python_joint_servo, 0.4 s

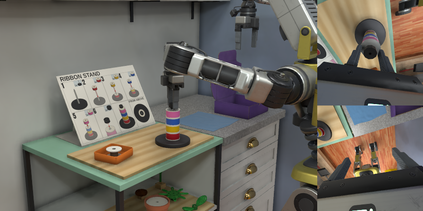R joints 151 29 -119 88 -39 99 -130, 378 -141 1245, 0 0 -100, 0 -100 0, 110. L joints 114 41 -108 92 -72 88 111, 477 205 1039, 0 0 -100, -89 45 0, 44. Torso joints 406. Base. Camera -513 1303 1412, 68 -69 -25, -72 -70 0
right.servo_j([2.642, 0.500, -2.070, 1.543, -0.682, 1.732, -2.268])
right.gripper.move(0.110)
left.servo_j([1.995, 0.722, -1.887, 1.603, -1.257, 1.533, 1.933])
left.gripper.move(0.044)
torso.move(0.406)
base.move(0.000, 0.000, 0.000)

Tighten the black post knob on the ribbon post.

left.servo_j([2.056, 0.704, -1.974, 1.607, -1.211, 1.486, 2.737])
